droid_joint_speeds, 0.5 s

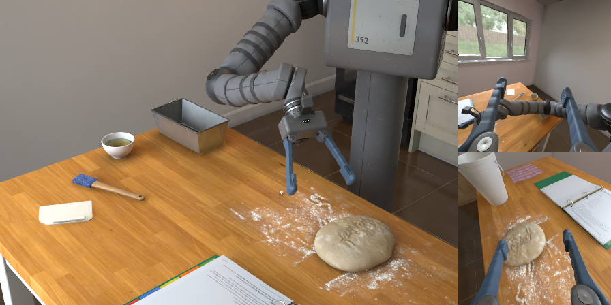R joints 53 25 -50 99 -157 77 -7, 671 -4 137, 60 50 -63, 66 -76 2, 124. L joints 77 35 -38 142 -130 65 22, 355 -53 500, 33 -94 -7, -94 -33 -4, 124. Camera 1916 288 899, -81 -33 -48, -37 93 -1

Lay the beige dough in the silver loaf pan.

[0.04, -0.04, -0.07, -0.05, 0.01, -0.03, 0.05, 0.00, 0.00, 0.00, 0.00, 0.00, 0.00, 0.00, 0.00, 0.00]
